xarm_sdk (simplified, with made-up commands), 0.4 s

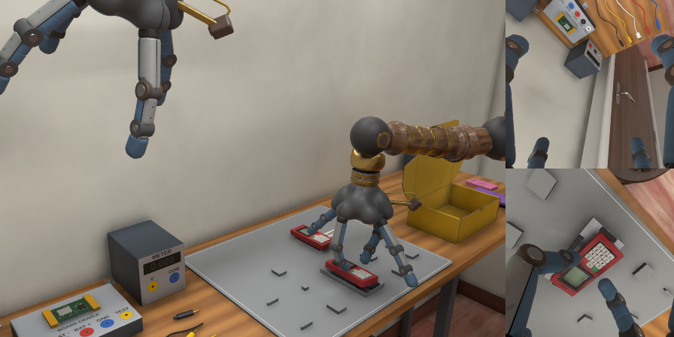R 521 -113 62, 0 8 -100, 38 92 8, 41, tips 0 -31 179, 146 0 158, 0 30 179, -146 0 157. L 704 408 503, 48 14 -87, -87 19 -45, 195, tips 0 110 179, 110 0 179, 0 -110 179, -110 0 179. Camera 229 787 606, 50 -80 -34, -85 -53 1
right.set_servo_cartesian([520.7, -112.7, 62.4, 175.7, -2.0, 157.8])
right.set_gripper_position(180)
right.move_thumb(0.0, -30.5, 179.0)
right.move_index(145.8, 0.1, 157.6)
right.move_middle(0.2, 30.4, 178.8)
right.move_ring(-146.3, -0.3, 157.1)
left.set_servo_cartesian([703.9, 408.0, 502.7, -152.7, 12.1, -95.8])
left.set_gripper_position(850)
left.move_thumb(0.0, 109.8, 178.8)
left.move_index(109.7, 0.0, 178.8)
left.move_middle(0.0, -109.7, 178.8)
left.move_ring(-109.8, 0.0, 178.8)

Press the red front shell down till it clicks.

right.set_servo_cartesian([519.0, -110.9, 52.9, 175.3, -2.2, 157.7])
right.move_thumb(0.0, -30.3, 179.0)
right.move_index(145.6, 0.1, 158.1)
right.move_middle(0.2, 30.5, 178.8)
right.move_ring(-146.9, -0.3, 157.0)
left.set_servo_cartesian([704.9, 408.2, 502.0, -152.7, 12.1, -95.8])
